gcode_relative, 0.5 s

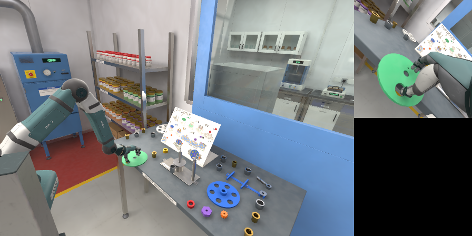R 363 -453 24, 14 -22 -96, 51 -82 26, 62, tips 16 8 125, 21 86 125, 4 86 125. Base. Camera -589 -357 729, 84 -35 -40, -37 -93 5

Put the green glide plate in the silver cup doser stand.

G91 G1 X3.1 Y-1.6 Z19.9 A0.1 B0.0 C-0.1 S63.1
M100 (thumb) 0.6 -0.1 -1.0
